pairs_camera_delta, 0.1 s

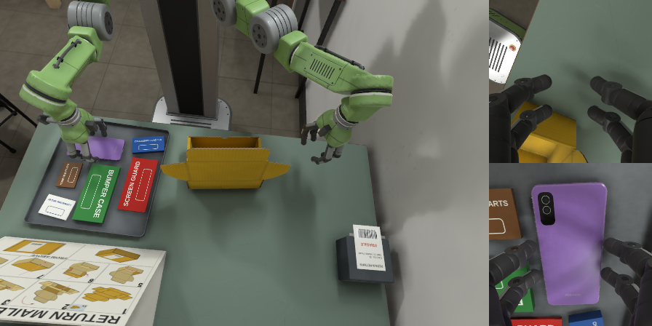R -453 -54 833, -9 40 91, 8 -91 41, 69, tips 18 -43 146, 18 42 146, -18 42 147, -18 -42 146. L 201 -43 796, -24 40 88, 44 85 -27, 39, tips 18 28 147, 18 -28 147, -18 -28 147, -18 28 146. Base. Camera 808, 10 -41 -91

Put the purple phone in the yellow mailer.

R: position x=-1 y=+3 z=+5 rotation rx=-0.2 ry=+0.3 rz=-0.2 grip=+1 thumb thumb_x=+0 thumb_y=+0 thumb_z=+0 index index_x=+0 index_y=+0 index_z=+0 middle middle_x=+0 middle_y=+0 middle_z=+0 ring ring_x=+0 ring_y=+0 ring_z=+0 | L: position x=+0 y=+0 z=-1 rotation rx=-0.1 ry=+0.0 rz=+0.0 grip=+1 thumb thumb_x=+0 thumb_y=+0 thumb_z=+0 index index_x=+0 index_y=-1 index_z=+0 middle middle_x=+0 middle_y=+0 middle_z=+0 ring ring_x=+0 ring_y=+0 ring_z=+0 | base forward=+0 left=+0 turn_left=+0.0
